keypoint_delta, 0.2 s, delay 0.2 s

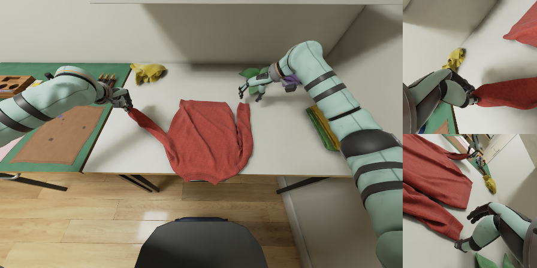R 199 390 423, -1 100 0, -93 0 36, 51, tips 13 8 104, 18 71 106, 3 71 105. L -281 390 366, 0 100 0, -9 0 -100, 0, tips 12 -30 105, 18 -43 106, 3 -40 105. Base. Head 0 41. Camera 1222, 0 85 53, 100 0 0

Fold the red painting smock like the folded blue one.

R500509500503499499495499502t500499501i500500500m500500500 Lt507457472i496530481m501513491 B500500500 E500500
